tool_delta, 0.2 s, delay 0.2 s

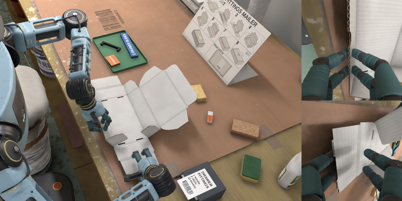R 47 1019 598, -26 69 68, -25 -73 64, 42, tips 18 -28 132, 19 29 131, -19 29 131, -19 -29 131. L -105 999 742, 31 95 4, 88 -30 36, 0, tips 19 5 130, 19 -7 131, -19 -7 130, -19 5 130. Base. Camera 1061, 6 75 66, 100 -8 0

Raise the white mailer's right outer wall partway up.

R500544466445500500458t500528490i500461484m500461484r500539484 L495506518508508502500t500475484i500538470m500536472r500466473
